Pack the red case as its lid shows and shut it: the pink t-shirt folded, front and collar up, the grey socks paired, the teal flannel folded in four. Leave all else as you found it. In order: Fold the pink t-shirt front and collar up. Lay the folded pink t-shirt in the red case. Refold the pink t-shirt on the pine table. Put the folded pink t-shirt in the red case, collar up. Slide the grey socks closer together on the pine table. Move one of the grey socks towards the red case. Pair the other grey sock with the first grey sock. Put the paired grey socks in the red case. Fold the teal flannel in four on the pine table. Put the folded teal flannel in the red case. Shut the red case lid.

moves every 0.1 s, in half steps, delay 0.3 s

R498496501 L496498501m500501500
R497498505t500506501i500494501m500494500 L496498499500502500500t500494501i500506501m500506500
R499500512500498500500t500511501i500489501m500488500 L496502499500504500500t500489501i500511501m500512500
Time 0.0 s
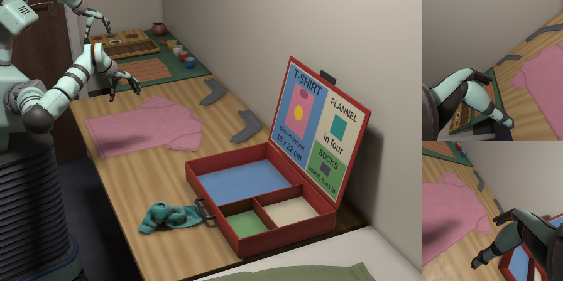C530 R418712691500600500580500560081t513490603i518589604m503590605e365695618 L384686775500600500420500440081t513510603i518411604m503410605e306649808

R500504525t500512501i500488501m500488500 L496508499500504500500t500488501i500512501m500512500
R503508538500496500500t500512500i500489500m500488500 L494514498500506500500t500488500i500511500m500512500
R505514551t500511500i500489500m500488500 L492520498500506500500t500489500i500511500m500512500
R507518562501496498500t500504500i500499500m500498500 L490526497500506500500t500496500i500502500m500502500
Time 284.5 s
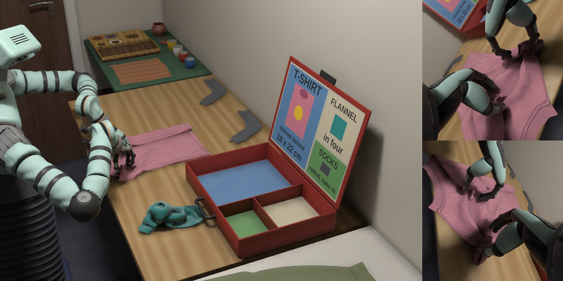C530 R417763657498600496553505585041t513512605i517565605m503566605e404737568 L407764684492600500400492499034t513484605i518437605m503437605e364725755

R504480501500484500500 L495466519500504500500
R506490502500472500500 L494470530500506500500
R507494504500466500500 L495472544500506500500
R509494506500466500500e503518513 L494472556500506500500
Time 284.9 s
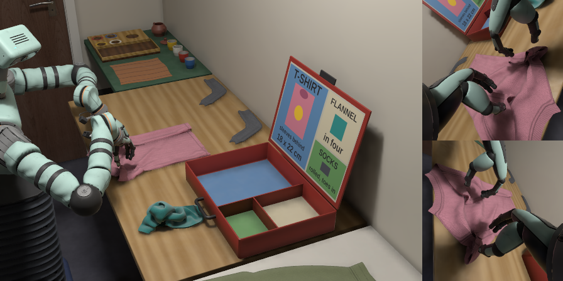C530 R419757657498600496545505589041t513512605i517565605m503566605e405733568 L406756686492600500400492500034t513484605i518437605m503437605e364719758

R509494504500466500500e504518517 L493472566500506500500e461504548
R509494504500466500500 L492474570500508500500
R509496504500466500500 L494476573502508501500
R509496504500468500500 L494478571502506501500
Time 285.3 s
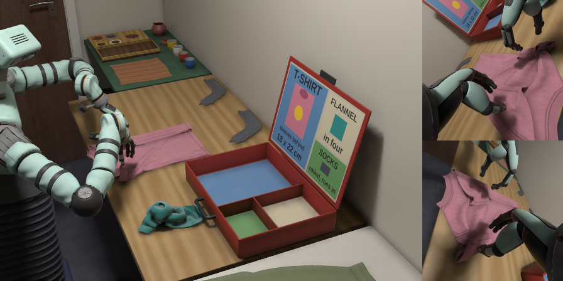C530 R421756658499600495521505598041t513512605i517565605m503566605e405736570 L405750698492600500400492505034t513484605i518437605m503437605e357718767

R509496504500470500500 L494480563500504500500
R507496504499474498500 L495482552500504500500
R503496503499478498500 L496488538500506500500
R501496502500480500500 L495492526
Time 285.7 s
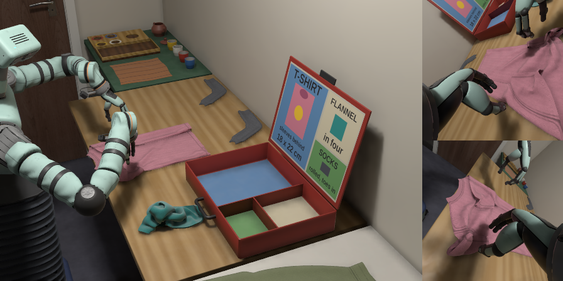C530 R424756659500600495496505600041t513512605i517565605m503566605e407737573 L404746713492600501401492510034t513484605i518437605m503437605e346718777

R502496501 L496494514
hold
R498498499500500500500
hold
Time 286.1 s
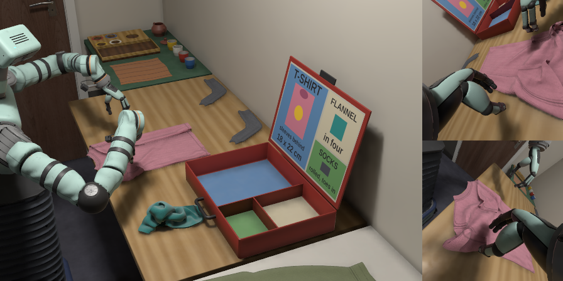C530 R425756660501600495482505598041t513512605i517565605m503566605e408737576 L404744720492600501401492513034t513484605i518437605m503437605e341718781

hold
R498496499
R496500501502498501500t500503500i500499500m500499500
R495506503504496499500t501510498i500494499m500497499
R492516506506494500500t500504500i500498500m500499500
R491524510508490502500t500499500m500499500
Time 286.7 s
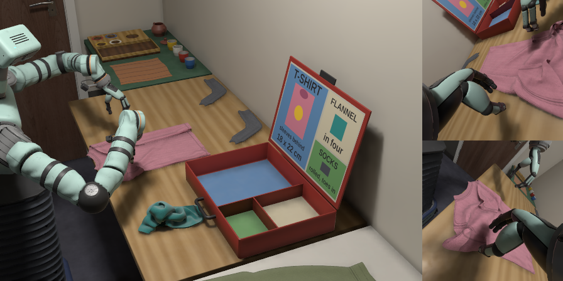C530 R424756660501600495481505598040t513513605i517565605m503565605e408737576 L404744720492600501401492513034t513484605i518437605m503437605e341717781

R491528510508490502500
R492526508508490502500e489538512
R493524504506492502500
R496524501
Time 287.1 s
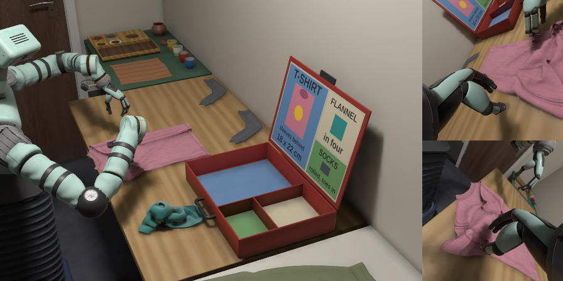C530 R423761662500600501475499597035t513516604i517563605m503564605e406743576 L404744720492600501401492513034t513484605i518437605m503437605e341717781

R498522499
R498520499
R498514499
R498510499
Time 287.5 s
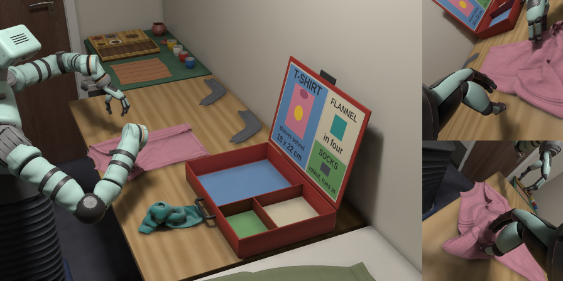C530 R423767662499600503471496596036t513515604i517563605m503564605e404749577 L404744720492600501401492513034t513484605i518437605m503437605e342717781

R498506499
hold
hold
hold
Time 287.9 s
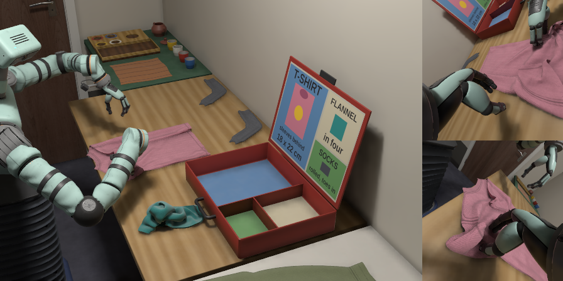C530 R423771662499600503472497596036t513515604i517563605m503564605e403750577 L404744720492600501401492513034t513484605i518437605m503437605e342717781

Rt500505500i500495500m500495500
hold
Ri500495500m500495500
Rt500504500i500495500m500495500
Rt500504500i500495500m500495500
Rt500504500i500495500m500495500
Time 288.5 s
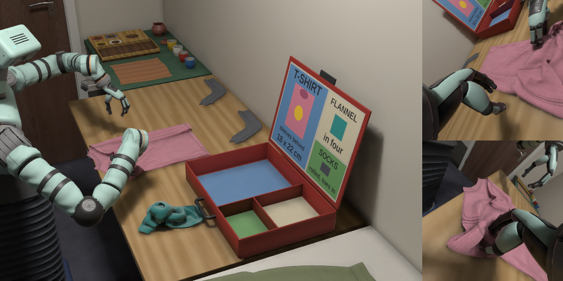C530 R423771662499600503472497596028t513519604i517559605m503559605e403750577 L404744720492600501401492513034t513484605i518437605m503437605e342717781

Rt500504500i500495500m500495500
Rt500504500i500495500m500495500
Rt500504500i500495500m500495500
Rt500505500i500495500m500495500
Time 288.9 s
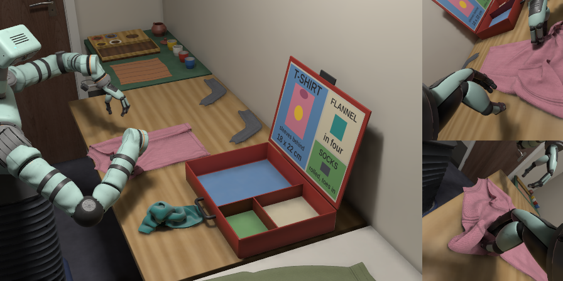C530 R423771662499600503472497596018t513522604i517553605m503553605e403750577 L404744720492600501401492513034t513484605i518437605m503437605e342717781

Rt500505500i500495500m500495500
Rt500505500i500494500m500495500
Rt500505500i500494499m500495500
Rt500506500i500493498m500494500
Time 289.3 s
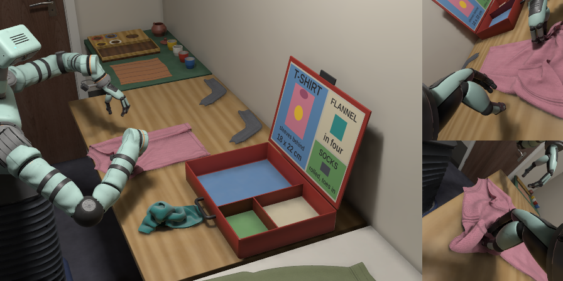C530 R423771662499600503472497596008t513527605i517547606m503547605e403750577 L404744720492600501401492513034t513484605i518437605m503437605e342717781

Rt500507499m500494499
Rt500511497i500494498m500496498
Rt502526489i498484493m501492495
Rt505538479i497475486m502487492
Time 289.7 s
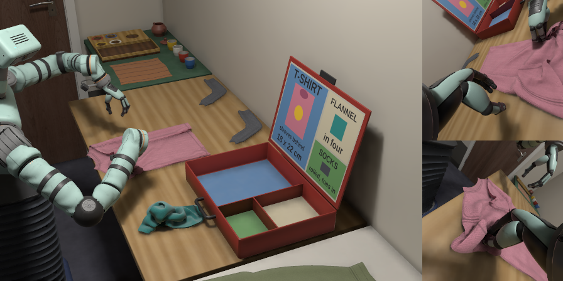C530 R423770662499600503472497596001t513529606i518543606m503542606e403750577 L404744720492600501401492513034t513484605i518437605m503437605e342717781

R499498498t506541474i496473483m502486491
hold
Ri496473484
Rt505540475
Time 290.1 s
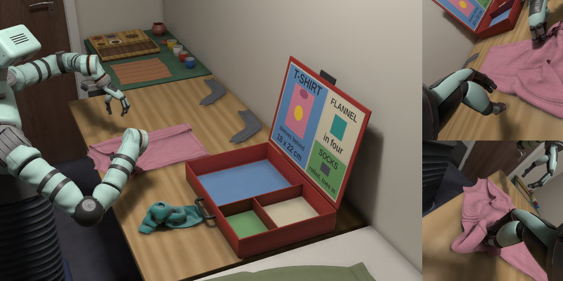C530 R423771662499600503472497596000t513530605i518542605m503540605e403750577 L404744720492600501401492513034t513484605i518437605m503437605e342717781

R499496498
Rt505541475m502487492
R499498498
R499498498
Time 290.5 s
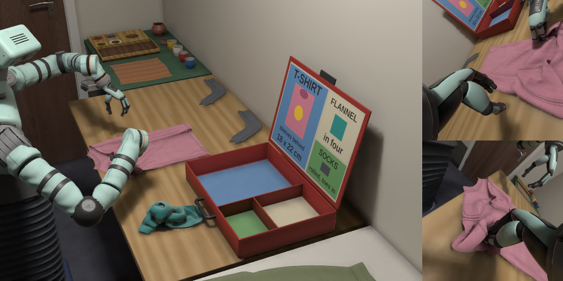C530 R423770662499600503472497596000t513531605i518542605m503540605e403750577 L404744720492600501401492513034t513484605i518437605m503437605e342717781

Ri496473483
R499498498
hold
hold
hold
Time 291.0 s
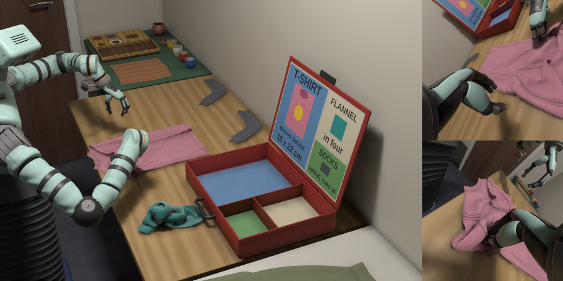C530 R423771661499600503471497596000t513531605i518542605m503539605e402750576 L404744720492600501401492513034t513484605i518437605m503437605e342717781

hold
R497492503
R494486507
R491480510
R488474513
R488470515
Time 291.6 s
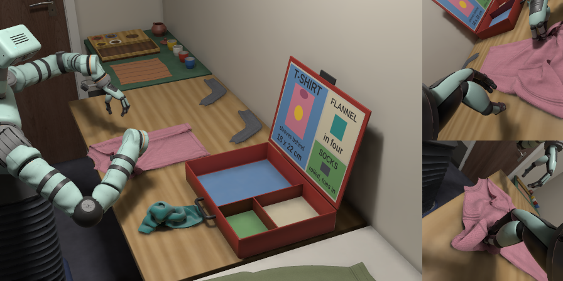C530 R423770662499600503471497596000t513531605i518542605m503539605e403750577 L404744720492600501401492513034t513484605i518437605m503437605e342717781

R488472515
R491478512
R494484507
R495490503
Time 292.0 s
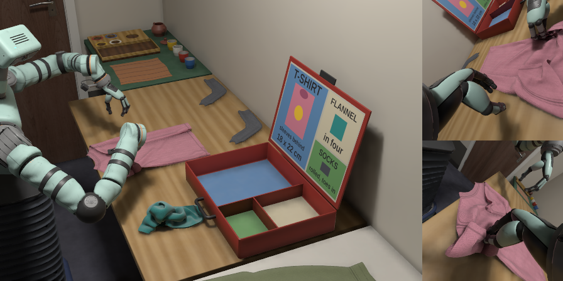C530 R421765665499600503472497596000t513531605i518542605m503539605e406747579 L404744720492600501401492513034t513484605i518437605m503437605e342717781

hold
hold
hold
hold
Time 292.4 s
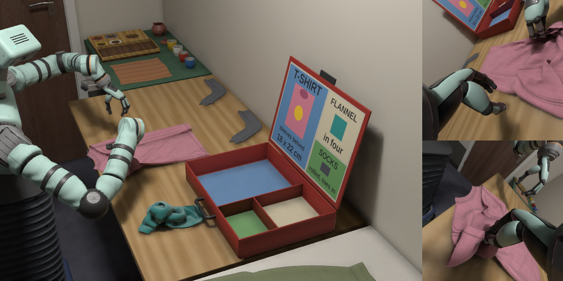C530 R420762666499600503472497596000t513531605i518542605m503539605e407746579 L404744720492600501401492513034t513484605i518437605m503437605e342717781

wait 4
R498496501
R497490503 L499496502
R496482507498500499500 L501496504
R496472515e515488522 L504494507
R494462523498500499500e519484530 L507494512
R493460527 L510494517
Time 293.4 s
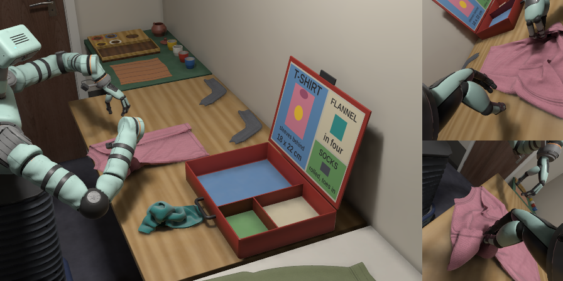C530 R419761667499600503472497596000t513531605i518542605m503539605e408744580 L404744720492600501401492513034t513484605i518437605m503437605e341717781

R491460529499500498500 L513492520501498498500
R489468528 L517490523e500512500
R489478526498500499500 L517490523
R487490526 L518492525501500498500
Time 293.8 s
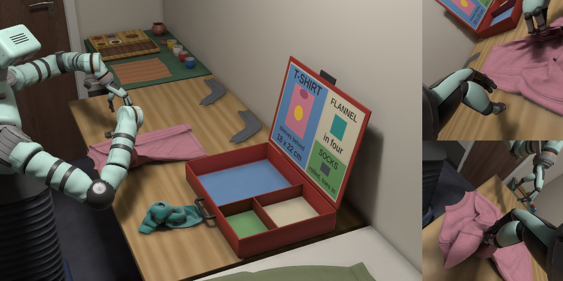C530 R418753673500600501472499596000t513531605i518542605m503539605e412740586 L407743724492600501401492512034t513484605i518437605m503437605e341718781

R485496525498500499500 L518490525
R483502527498500499500 L518490525501498498500
R484506529499500498500 L518490525
R482508528498500499500 L518490525501498498500
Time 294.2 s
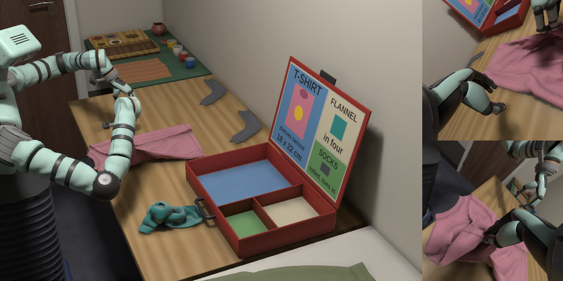C530 R416751679500600499471501596000t513531605i518542605m503539605e415737592 L412742729493600501401493512034t513484605i518437605m503437605e340719781

R483510527498500499500 L517490523
R483510525 L515492521
R486510523498500499500 L513492520501498498500
R486512523e498514531 L510492517
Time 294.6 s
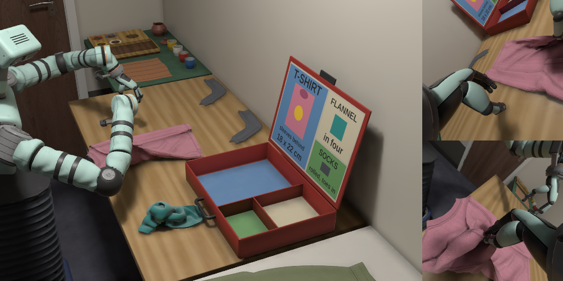C530 R412753685501600498471503596000t513531605i518542605m503539605e415738598 L416740735494600501401494511034t513484605i518437605m503437605e340719781

R486512523499500498500e495516528 L509494513
R486516521e495514526 L506494508
R486518521498500499500e496514524 L503494505499500498500
R487520519
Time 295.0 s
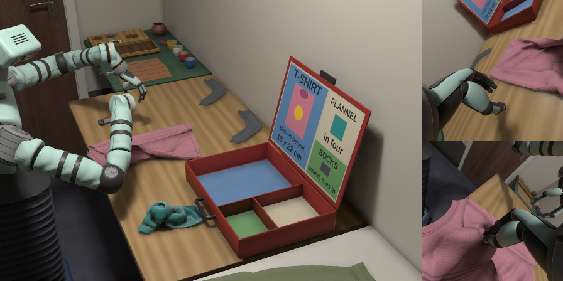C530 R410757690501600496471504596000t513531605i518542605m503539605e415740604 L419740739494600501401494510034t513484605i518437605m503437605e341719781

R489518520
R490516516499500498500
R491514512
R494510509
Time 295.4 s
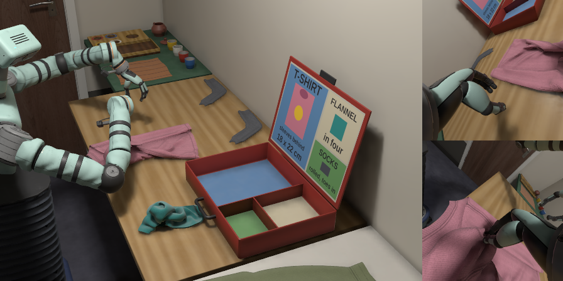C530 R407761695501600495471505596000t513531605i518542605m503539605e414743608 L420739740495600500401495510034t513484605i518437605m503437605e341719781

R494504507
hold
R498498499
R499498498498500499500
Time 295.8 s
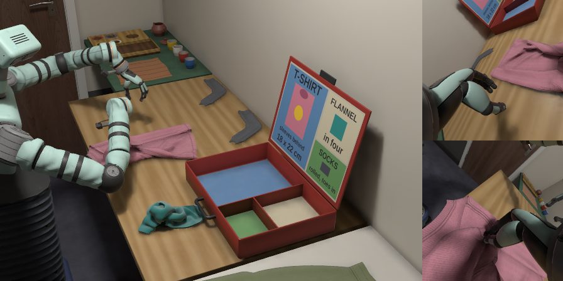C530 R406764698502600494471506596000t513531605i518542605m503539605e414745611 L420739740495600500401495510034t513484605i518437605m503437605e340719781

hold
hold
hold
hold
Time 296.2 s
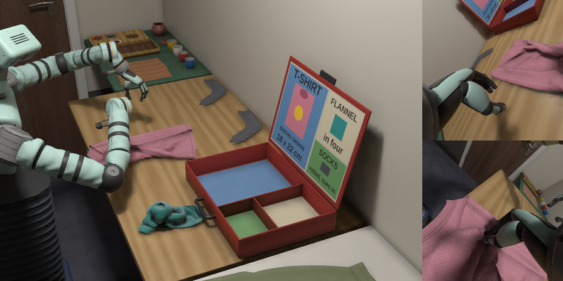C530 R406765698502600493471507596000t513531605i518542605m503539605e414744611 L420739740495600500401495510034t513484605i518437605m503437605e340719781

L499496498
L499496496
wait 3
R496496499
R493496496 B502500500
R489496495 B505500500
R487498495 B507500500
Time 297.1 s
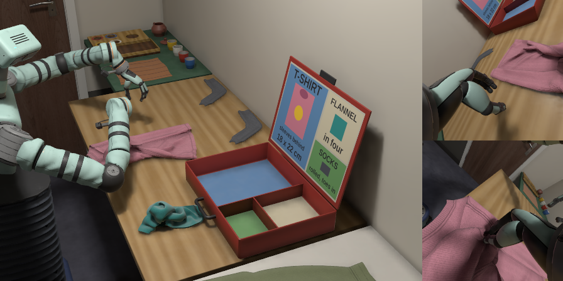C530 R406764698502600493471507596000t513531605i518542605m503539605e414744611 L420739740495600500401495510034t513484605i518437605m503437605e341719781

R484500492 B509500500
R478498490 B511500500
R476496490 B513500500
R474496489 B514500500
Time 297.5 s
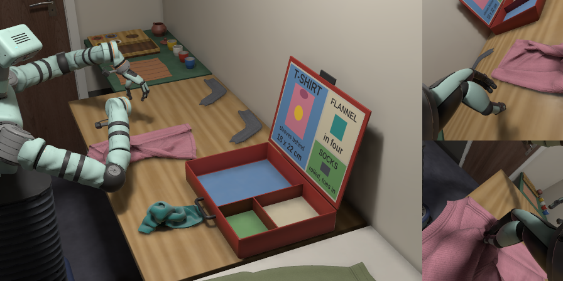C530 R406764698502600493471507596000t513531605i518542605m503539605e416745611 L422739741495600500401495510034t513484605i518437605m503437605e344719782

R472498487 B514500500
R471498486e495510495 B515500500
R471496486 B515500500
R472496489 B515500500
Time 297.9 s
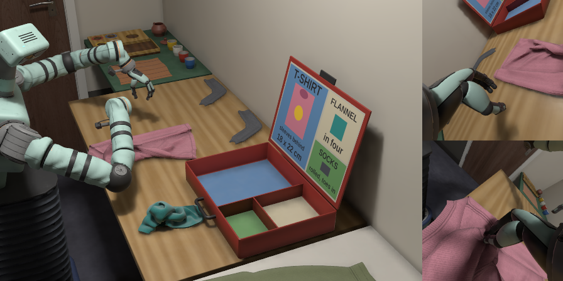C530 R406764698503600493471507596000t513531605i518542605m503539605e422745612 L427739743495600500401495510034t513484605i518437605m503437605e349719784

R474498489 B514500500
R476498490 B512500500
R478496490 B510500499
R481496493 B509500499
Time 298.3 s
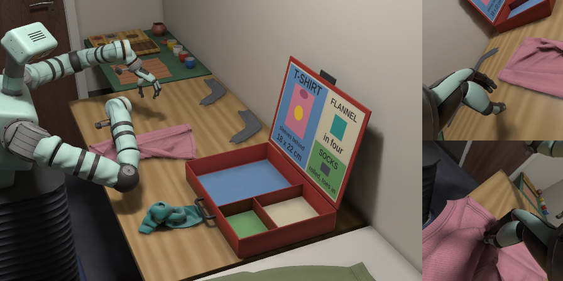C530 R406764698503600493471507596000t513531605i518542605m503539605e427746613 L433739745495600500401495510034t513484605i518437605m503437605e355719787

R487496495 B507500500
R491496496 L498498499 B505500500
hold
hold
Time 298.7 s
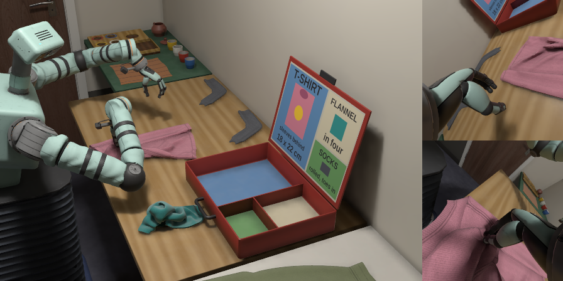C530 R406764698503600493471507596000t513531605i518542605m503539605e431746614 L438739747495600500401495510034t513484605i518437605m503437605e359719789

hold
R499498498504500501500 L503498490
R501498498508500502500 L511500482500498500500
R501500498510500503500 L520502470500496500500
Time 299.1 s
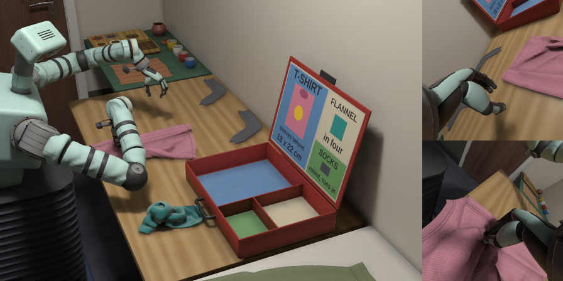C530 R406764697502600493472507596000t513531605i518542605m503539605e432746614 L438739747495600500401495510034t513484605i518437605m503437605e359719789

R499500498510500503500 L527504459501496498500
R497500497512500503500 L534504447501496498500
R496500499514500504500 L539506438
R496502499514500504500 L543508429501496498500
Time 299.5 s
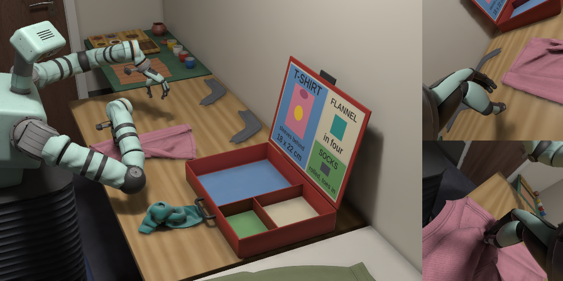C530 R406765698501600499471501596000t513531605i518542605m503539605e429749611 L442740743495600500400495508034t513484605i518437605m503437605e365719785

R496502499514500504500 L547510423501494498500
R499500498514500504500 L547512421
R499500498513500505500 L547512421501496498500
R498502499513502505500 L545514423501494496500
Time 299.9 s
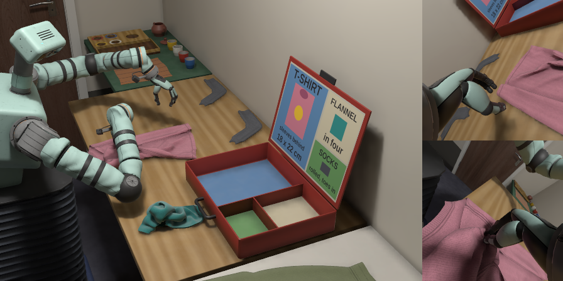C530 R406765698498600508471491595000t513531605i518542605m503539605e426755607 L451743729495600500400495505034t513484605i518437605m503437605e377719773

R498500499512502503500 L540516426
R498496499500500500500 L498496499500500500500
L479488532
hold
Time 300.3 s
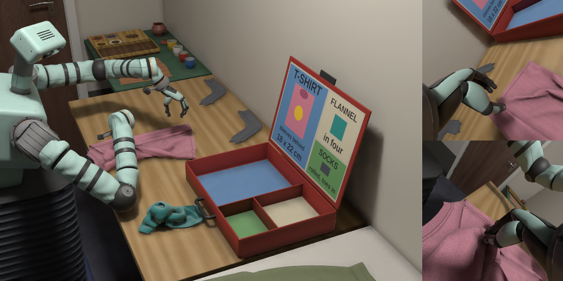C530 R406766698495598517472482594000t513531605i518542605m503539605e422759604 L462746712495600501400495501034t513484605i518437605m503437605e387719757

hold
hold
hold
R496498501e515478491
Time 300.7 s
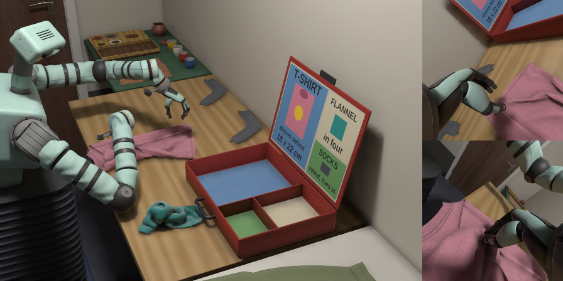C530 R406766698495598517472482594000t513531605i518542605m503539605e423759604 L461746714495600500400495502034t513484605i518437605m503437605e385719761

Re534440480
Re543416476
Re540408479
Re535406486
